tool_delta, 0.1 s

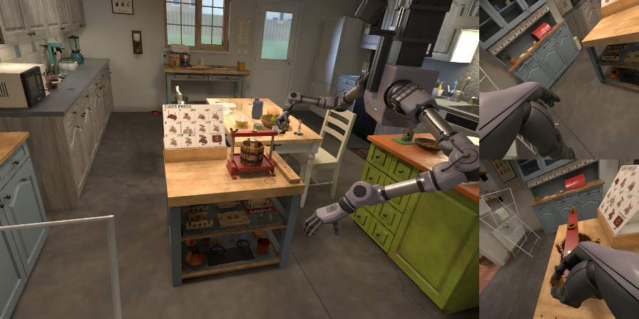R 342 613 1764, 28 63 -72, -96 22 -18, 1, tips 13 35 124, 21 57 126, 5 45 63, -12 43 56, -28 40 51. L 368 702 873, 0 100 0, 100 0 -8, 96, tips 15 12 123, 26 -105 124, 5 -106 125, -16 -106 122, -40 -102 103. Base. Camera 1653, 3 43 90, 100 -7 0

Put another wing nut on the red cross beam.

R521521471479513482499t506518494i498482492m500500500r500500500l500500500 L500500500 B500500500
